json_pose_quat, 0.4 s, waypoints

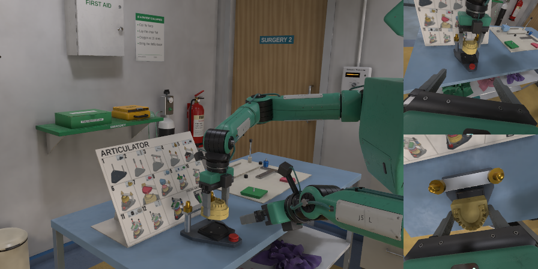R 598 26 96, 0 0 -100, -57 -82 0, 75. L 466 193 156, 50 -71 -50, -82 -57 -1, 110. Base. Camera 537 1056 540, 10 -97 -21, -99 -11 3
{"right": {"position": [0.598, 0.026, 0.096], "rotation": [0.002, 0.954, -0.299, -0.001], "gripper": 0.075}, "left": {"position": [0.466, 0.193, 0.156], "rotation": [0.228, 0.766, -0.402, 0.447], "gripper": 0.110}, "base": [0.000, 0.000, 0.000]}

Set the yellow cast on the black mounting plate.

{"right": {"position": [0.598, 0.027, 0.072], "rotation": [0.001, 0.954, -0.300, 0.000], "gripper": 0.065}}
